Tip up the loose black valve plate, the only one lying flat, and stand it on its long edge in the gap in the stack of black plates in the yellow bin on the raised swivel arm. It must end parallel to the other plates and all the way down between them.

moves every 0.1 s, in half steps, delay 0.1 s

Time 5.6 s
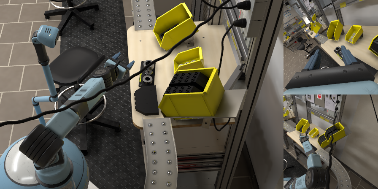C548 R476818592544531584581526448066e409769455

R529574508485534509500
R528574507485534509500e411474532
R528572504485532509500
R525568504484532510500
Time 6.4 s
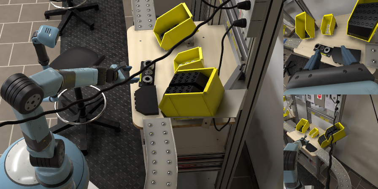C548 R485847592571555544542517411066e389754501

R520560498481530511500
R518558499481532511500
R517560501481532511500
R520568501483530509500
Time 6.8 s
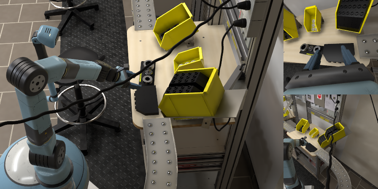C548 R488858592574564522522508403066e391754520

R526578500485526509500
R532578502489520507500
R533568503492512504500
R526552503e502500497
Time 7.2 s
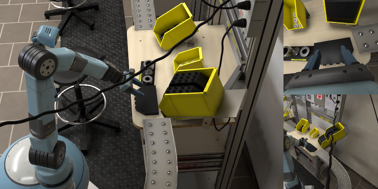C548 R494874591572569505507500400066e397758541

R518534504
R508516503
R506504499
hold
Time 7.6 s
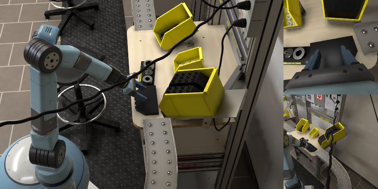C548 R496879592572569505507500400066e398760547

hold
hold
hold
R503502512
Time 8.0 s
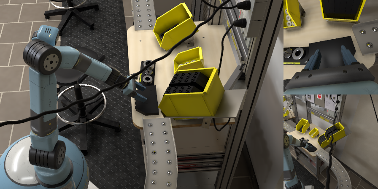C548 R496878591572569505507500400066e398760547

R504500511
R504500508
R503500505
hold
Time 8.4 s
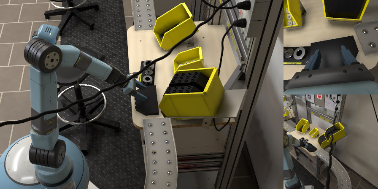C548 R497879593572569505507500400066e398760548

hold
hold
R519500505
R539500508499500502500
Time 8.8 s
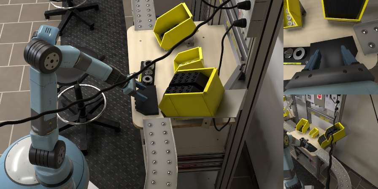C548 R498879592572569505507500400066e398761548

R562500508
R576498504500502503500
R580504502
R576512501500500503500
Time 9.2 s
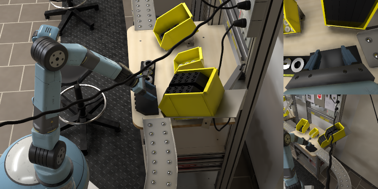C548 R512879593571570504506500400066e405764554

R558526500e518502496
R539534503
R511534509
R491526508e493484467
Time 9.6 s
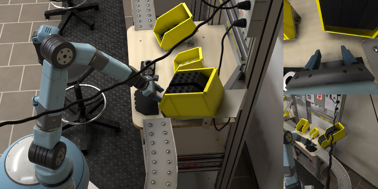C548 R520886593570571505506500400066e410769563

R469514504e487470439
R456504498e479464427
R450498496
R450500501
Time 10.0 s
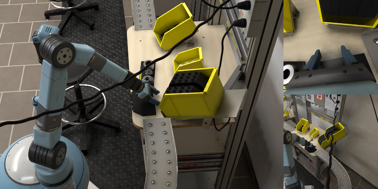C548 R510888592571571505507501400066e408766560

R461502505
R473502509
R487502507
hold
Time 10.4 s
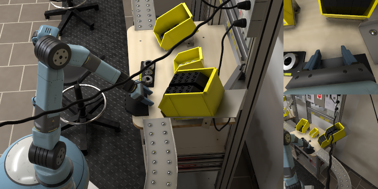C548 R505888592571571505507500400066e405765558

hold
R503498500
R503496500
R503484502497498498500
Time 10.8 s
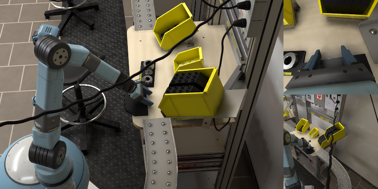C548 R505888592571571505507500400066e405765557

R503468505492498497500
R502450504487494494500
R502442501481490492500
R500460500
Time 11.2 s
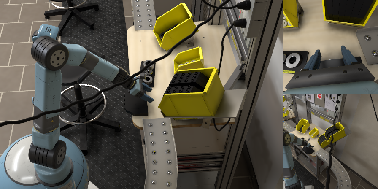C548 R505879592573568502511491401066e402762550

R500486503494498498500e492478427
Re502480430
hold
Re497480429
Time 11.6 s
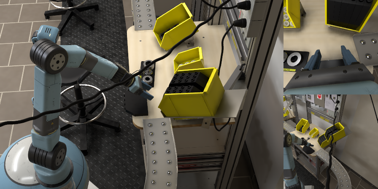C548 R504877592574568501512488401066e404761548

hold
R504500498e496480428
Re496482431
hold
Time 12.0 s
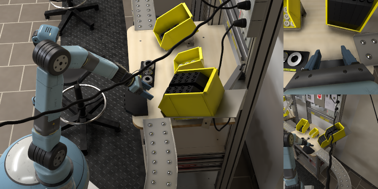C548 R505877592574568501512488401066e408761544

Re489482440
hold
Re487482436
hold
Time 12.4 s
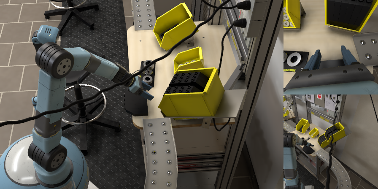C548 R504877592574568501512488401066e411761542

Re483482435
hold
Re480482438
hold
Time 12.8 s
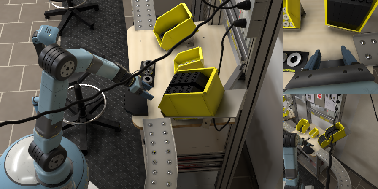C548 R504877592574568501512488401066e414761539

Re478482441
R493496505494498498484
R484488500481492492500
R468486502472488490500
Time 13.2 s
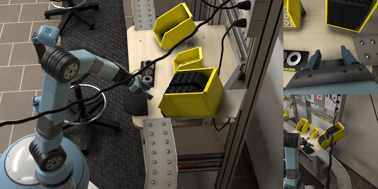C548 R502875591575566499514482403065e415761537

R463498504467488490500
R459504503467488490500
R458506502467488490500
R456504504467488490500
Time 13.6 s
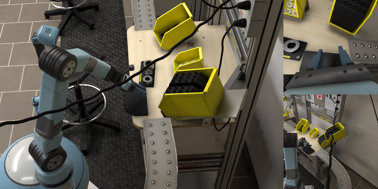C548 R492875591581557490521456413050e414761540

R456504504466488491500
R458506505466490491500
R458506502466492491500
R456506504467492494500
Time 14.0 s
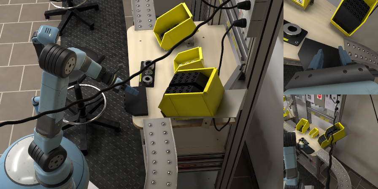C548 R483876591585550484524436426050e413762545

R456504504467492494500
R458504502465494495500
R456504501464494494500
R456504504464494494500
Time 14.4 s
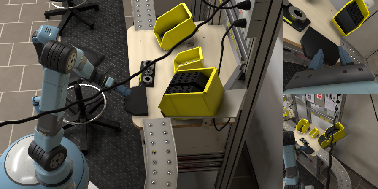C548 R472876591589540477524417450050e413764551

R456506504465494495500
R463510501465494495500
R473516499465496495500
R486526502465498495500
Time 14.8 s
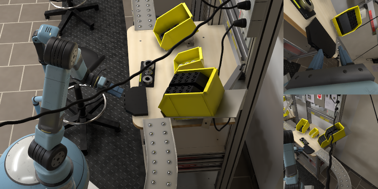C548 R465878591591531472523407471050e414768559

R498534506464498497500
R506536505467498497500
R508534503471498498500
R507526501478500498500
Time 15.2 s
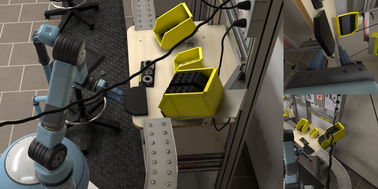C548 R465885591592522467521402494050e420775571

R507518501486500499500
R505512504492500501500
hold
hold
